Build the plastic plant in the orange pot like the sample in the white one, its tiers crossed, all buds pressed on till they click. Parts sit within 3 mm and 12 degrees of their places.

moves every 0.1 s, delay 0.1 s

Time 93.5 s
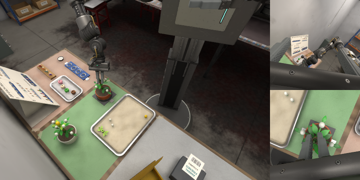C553 R447679400494590457401499512019e420573467 L535541370401507515512473596110e641554313

hold
hold
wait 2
R501492500
R501483499
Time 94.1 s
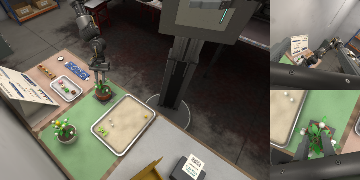C553 R447679400494590457401499512028e420573467 L535541370401507515512473596110e641554313

R502476494
R504477487499500500500
R509489473
R512506461
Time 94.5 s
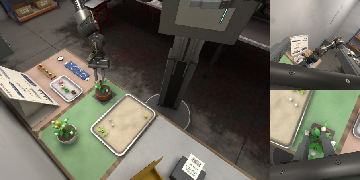C553 R448671396494590456401500512028e421571470 L535541370401507515512473596110e641554313

R514522453
R514532452499500500500e497527437
R515537454
R515540458
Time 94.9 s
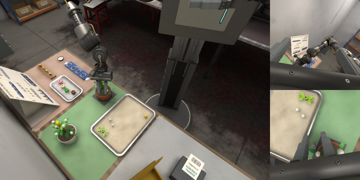C553 R453680378495589455401500512028e418579450 L535541370401507515512473596110e641554313

R515542461499500500500
R514542463
R512538467
R510531474499500501500
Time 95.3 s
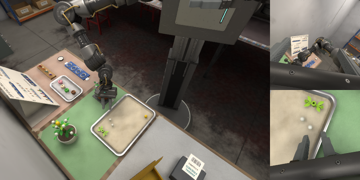C553 R459696362495589454401500512028e422592429 L535541370401507515512473596110e641554313

R507522483
R505513490
R502506495
hold
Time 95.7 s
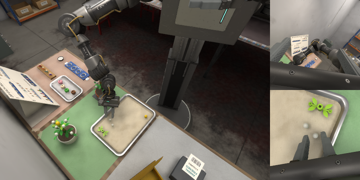C553 R461704356494588454401499512028e427600420 L535541370401507515512473596110e641554313

hold
hold
R500503498
R500507495
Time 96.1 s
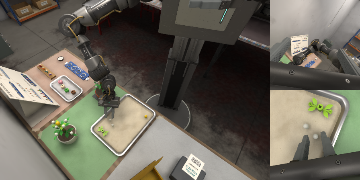C553 R461705356494588454401499512028e427600419 L535541370401507515512473596110e641554313

R500512494500500499500
R500515496
R500514498
R500509500
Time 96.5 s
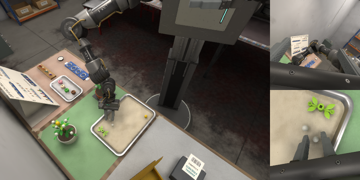C553 R461710354495589454401500512028e429603417 L535541370401507515512473596110e641554313

R500504501
hold
R500500500
R500500500500500500472
hold
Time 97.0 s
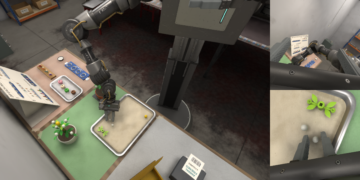C553 R461712354495588454401500512028e430604417 L535541370401507515512473596110e641554313

hold
hold
hold
hold
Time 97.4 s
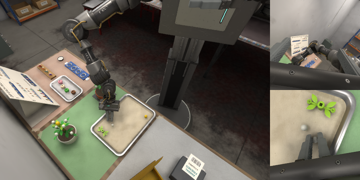C553 R461712354495589454401500512014e430604417 L535541370401507515512473596110e641554313

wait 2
R500493499e498494498
R499486495e496489497
R497482481e499489490
R495484467e503491482
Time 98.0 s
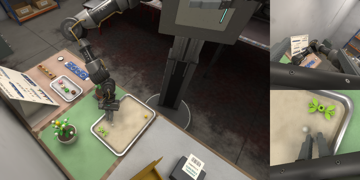C553 R461708352495588454401500512014e429602416 L535541370401507515512473596110e641554313

R494489460e507494476
R494493463
R496496473
R498497483
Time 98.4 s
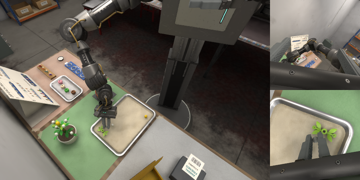C553 R458704338495589454401500512014e431600409 L535541370401507515512473596110e641554313

R499498492
hold
hold
hold
R500503496
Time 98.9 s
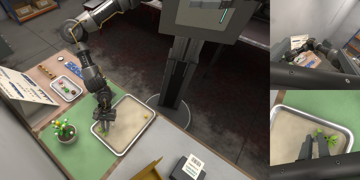C553 R458704335495588454401500512014e432600406 L535541370401507515512473596110e641554313

R500506492
R499509491
R499511493499500501500
R500510497
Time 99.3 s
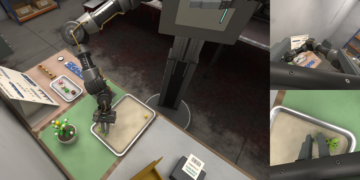C553 R458706333495589454401500512014e434601404 L535541370401507515512473596110e641554313

R500508499
R500506500502500502500
R501505500504500504500
R501506500506500506500
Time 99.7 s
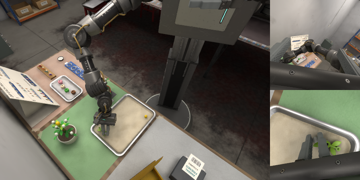C553 R458709332494588454401499512014e436604402 L535541370401507515512473596110e641554313

R500508501506500506500
R500510502506500504500
R500512503
R500512503
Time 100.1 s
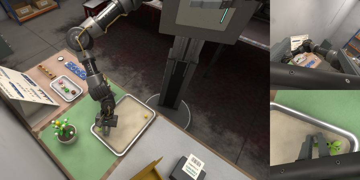C553 R458710332487591460401491512014e439604398 L536541370401507515512473596110e641554313

R500509503
R500503501500500499500
R500497500499500500500
R500494499
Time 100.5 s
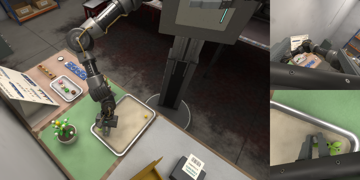C553 R458711332487591461401491511013e439605397 L535541370401507515512473596110e641554313

R500491499
hold
hold
hold
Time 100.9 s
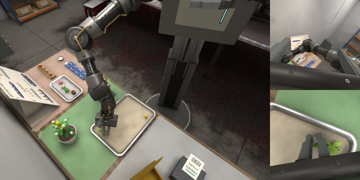C553 R458709332487591460401490511013e438603398 L535541370401507515512473596110e641554313

hold
R500503500
R500506500500500500510
R500505500500500500508
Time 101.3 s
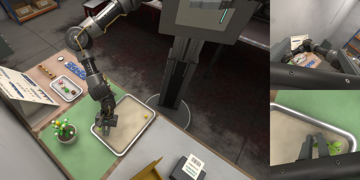C553 R458709332487591460401490511013e438604398 L535541370401507515512473596110e641554313

R501502500
hold
hold
hold
R500493501
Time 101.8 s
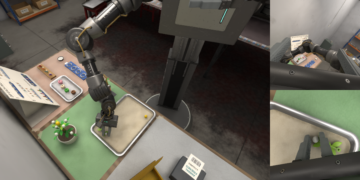C553 R458711332487591460401490511021e439604398 L535541370401507515512473596110e641554313

R501487503499500499507
R507484515498500497500
R513488528496500496500e483492523
R516492534496500495500
